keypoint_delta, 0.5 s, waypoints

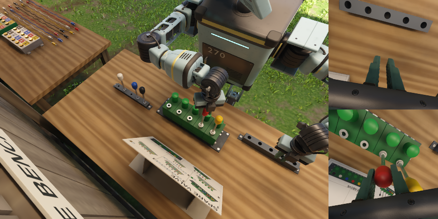R 156 672 394, 1 100 1, 100 -1 9, 30. L 451 733 212, -1 100 0, 80 1 -60, 14. Base. Camera 904, -3 85 52, 100 3 0

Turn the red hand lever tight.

R498500497541500523462501480 L500500500 B500500500
